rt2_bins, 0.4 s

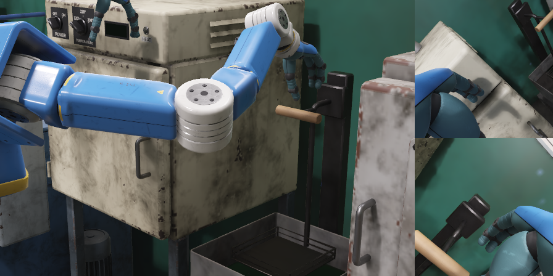R 714 -319 1316, 28 2 -96, 96 8 28, 51, tips 15 14 124, 21 80 126, 4 80 125. L 442 38 1422, 0 0 -100, -100 0 0, 96, tips 15 12 123, 21 -106 124, 4 -106 125. Camera -372 -1272 1632, 62 73 -29, 77 -64 0

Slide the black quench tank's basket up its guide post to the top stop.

0 91 125 157 128 128 128 85 128 124 128 128 132 128 128 132 128 128 128 128 128 128 128 0 128 128 128 128 128 128 128 128 128
